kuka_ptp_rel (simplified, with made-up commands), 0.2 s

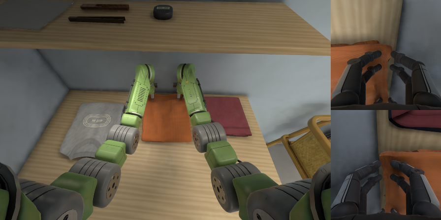R joints -11 26 32 46 145 101 -21, 703 -96 58, 35 0 -94, -94 0 -35, 19, tips 18 -18 147, 18 18 147, -18 17 147, -18 -17 147. L joints -11 30 21 57 143 105 -23, 701 92 58, 36 0 -93, 93 0 36, 19, tips 19 18 146, 18 -18 146, -18 -17 146, -18 18 146. Torso joints 655. Base. Head 0 54. Camera 108 0 711, 58 0 -82, 0 -100 0

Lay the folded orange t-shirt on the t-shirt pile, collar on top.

R: PTP_REL {A1 -0.02, A2 -0.24, A3 1.15, A4 0.51, A5 -0.68, A6 1.32, A7 -0.68}
R: GRIP(19.0)
L: PTP_REL {A1 -0.02, A2 -0.14, A3 1.01, A4 0.53, A5 -0.75, A6 1.37, A7 -0.72}
L: GRIP(19.5)
